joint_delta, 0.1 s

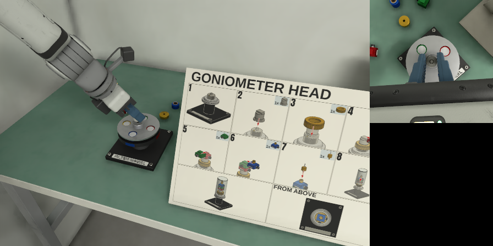R joints 10 17 128 -70 16 -86, 542 -140 112, 42 -33 -84, -62 -79 1, 19. Torso joints 481. Base. Camera 54 -404 527, 75 21 -63, 27 -96 0

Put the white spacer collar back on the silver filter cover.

R500506502473498528481 B500500500
